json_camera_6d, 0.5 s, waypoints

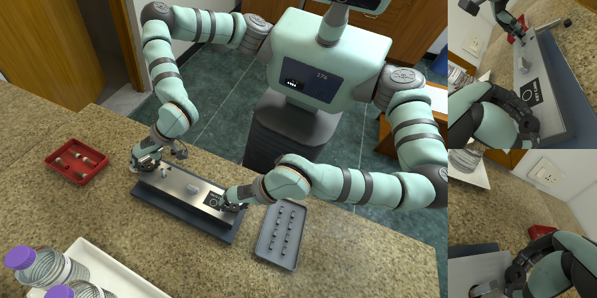R -209 49 660, -7 62 78, -98 9 -15, 21, tips 12 22 104, 20 56 105, 5 56 105. L 29 148 605, -6 62 78, 100 6 3, 21, tips 12 -23 104, 21 -57 105, 5 -57 105. Base. Camera 646, 8 -61 -79
{"right": {"position": [-0.209, 0.049, 0.660], "rotation": [0.165, 0.782, -0.601, -0.984, 0.089, -0.154], "gripper": 0.021, "thumb": [0.012, 0.022, 0.104], "index": [0.020, 0.056, 0.105], "middle": [0.005, 0.056, 0.105]}, "left": {"position": [0.029, 0.148, 0.605], "rotation": [0.025, -0.783, 0.621, 0.998, 0.057, 0.031], "gripper": 0.021, "thumb": [0.012, -0.023, 0.104], "index": [0.021, -0.057, 0.105], "middle": [0.005, -0.057, 0.105]}, "base": [0.000, 0.000, 0.000]}

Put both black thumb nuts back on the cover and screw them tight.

{"right": {"position": [-0.209, 0.049, 0.660], "rotation": [-0.015, 0.789, -0.614, -0.997, -0.058, -0.050], "gripper": 0.026, "thumb": [0.011, 0.019, 0.105], "index": [0.020, 0.059, 0.105], "middle": [0.005, 0.059, 0.105]}, "left": {"position": [0.029, 0.149, 0.604], "rotation": [0.199, -0.761, 0.618, 0.977, 0.203, -0.065], "gripper": 0.027, "thumb": [0.013, -0.020, 0.104], "index": [0.021, -0.060, 0.106], "middle": [0.004, -0.060, 0.105]}, "base": [0.000, 0.000, 0.001]}
